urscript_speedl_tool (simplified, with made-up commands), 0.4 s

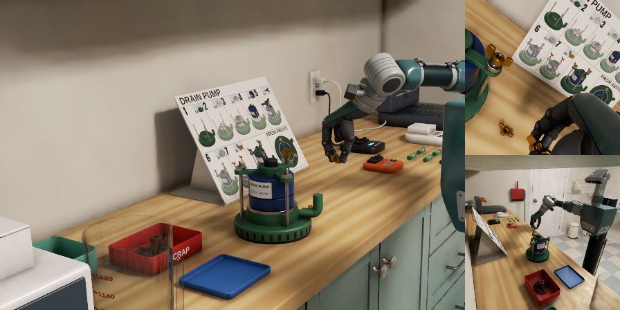R 234 383 1464, 0 100 0, -73 0 68, 8, tips 16 35 125, 25 58 126, 6 57 126, -10 41 59, -21 41 53. Camera 523, -1 25 97, 100 3 0

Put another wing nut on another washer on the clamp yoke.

speedl(in_tool([0.174, 0.082, -0.114, 0.00, 0.00, -0.05]), a=5)
rq_move(255)
set_thumb([0.000, -0.004, 0.002])
set_index([0.000, 0.000, 0.000])
set_middle([0.000, 0.000, 0.000])
set_ring([0.000, 0.000, 0.000])
set_little([-0.001, 0.001, -0.003])
